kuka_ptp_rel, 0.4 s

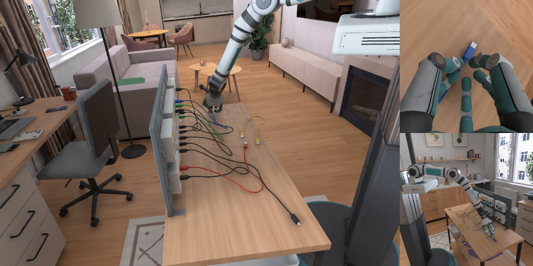R joints 1 89 62 93 -28 57, 741 -130 846, 39 -48 -79, -89 -41 -19, 25, tips 0 -20 146, 19 -7 146, 12 17 146, -12 17 146, -19 -6 146. Torso joints 943. Base. Camera 145 1029 1410, 45 -75 -48, -88 -47 -9

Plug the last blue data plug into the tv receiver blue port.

PTP_REL {A1 1.59, A2 6.12, A3 -9.75, A4 5.70, A5 0.40, A6 -7.97}
GRIP(25.0)
